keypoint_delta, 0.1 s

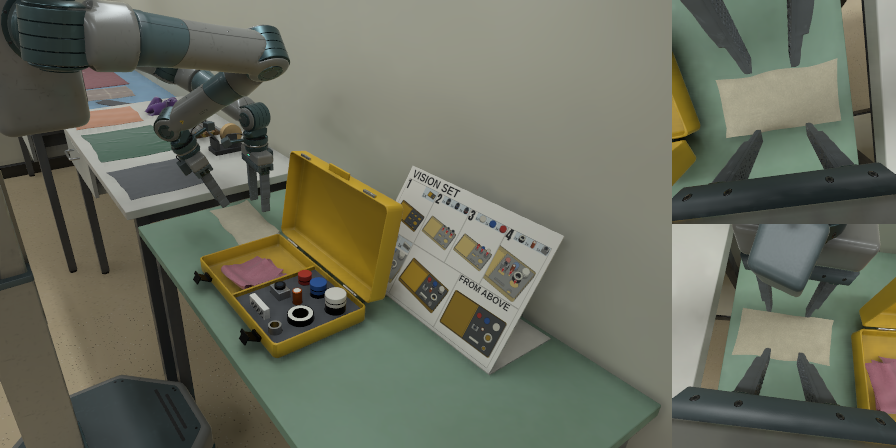R -326 648 1371, 37 91 21, 49 0 -87, 49. L -224 685 1430, 0 100 -1, -50 0 87, 80. Base. Camera 743, 0 47 88, 100 -1 0

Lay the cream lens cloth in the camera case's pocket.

R500500500 L499503499 B500500500
